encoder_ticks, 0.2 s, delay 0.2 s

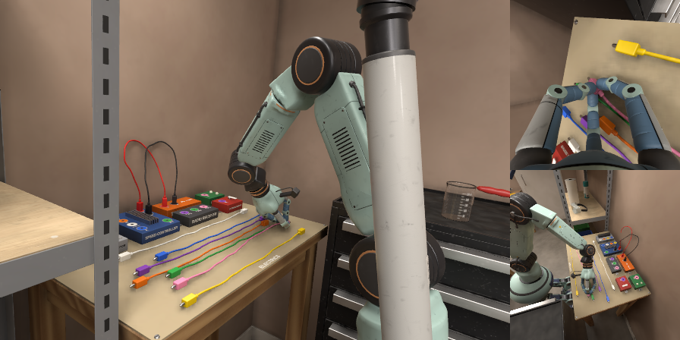R joints 18 12 117 -54 54 -52, 332 -294 19, -20 -68 -71, 21 68 -70, 5, tips 0 -7 143, 12 4 146, -13 3 145. Torso joints 127. Base. Camera -112 595 356, 53 -83 -19, -83 -55 8
2250,2184,3374,1431,2665,1456,5,0,-7,143,12,4,146,-13,3,145,127,0,0,2048

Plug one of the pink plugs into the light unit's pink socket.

2268,2168,3293,1527,2704,1340,0,0,1,139,-7,-4,135,6,-4,134,127,0,0,2048
